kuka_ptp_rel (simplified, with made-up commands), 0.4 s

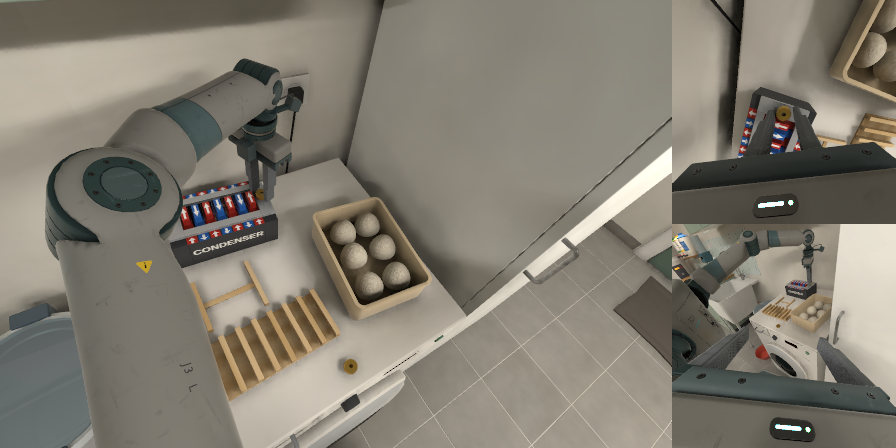R joints 15 65 36 129 -46 86 4, 362 -314 341, 23 87 -43, 85 -40 -34, 128. L joints 107 30 -121 58 115 -80 163, 767 328 113, -1 0 -100, -63 -78 1, 34. Torso joints 661. Base. Camera 241 261 701, 59 -14 -79, -4 -99 14

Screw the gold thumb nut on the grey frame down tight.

L: PTP_REL {A1 -0.11, A2 0.04, A3 0.13, A4 0.06, A5 -0.03, A6 0.12, A7 -0.09}
L: GRIP(12.2)
